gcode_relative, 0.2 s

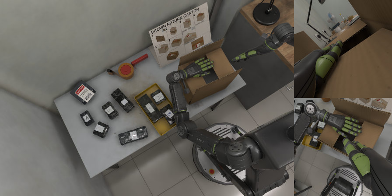R 358 -51 437, -63 49 -61, 76 20 -62, 29, tips 55 104 74, 26 143 97, 5 154 101, -18 145 98, -40 123 85. L 529 73 168, 1 -46 -89, -2 89 -46, 28, tips 54 -104 74, 27 -142 99, 4 -152 104, -18 -143 100, -39 -123 85. Base. Camera 153 531 1482, 28 -7 -96, -44 -89 -6

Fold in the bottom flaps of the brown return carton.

T1 G91 G1 X-19.1 Y4.8 Z-13.7 A-6.4 B-9.0 C13.3 S29.6
T2 G91 G1 X0.0 Y0.0 Z0.0 A0.0 B0.0 C0.0 S27.9
T2 M100 (thumb) 2.7 0.9 -0.5
T2 M100 (ring) 0.7 1.4 2.3
